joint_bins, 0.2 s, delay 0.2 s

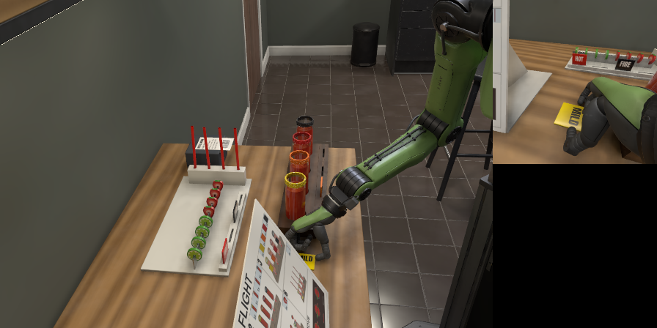R joints -21 14 102 -36 62, 406 -229 840, 33 38 -86, 75 -66 0, 32, tips 16 15 108, 16 80 109, 6 44 74, -10 40 66. Torso joints 850. Base. Camera 866 418 1644, -37 -75 -55, -88 48 -6

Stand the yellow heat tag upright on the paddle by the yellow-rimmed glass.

128 128 127 130 129 66 128 128 128 128 128 128 128 128 128 128 128 128 128 128 128 128
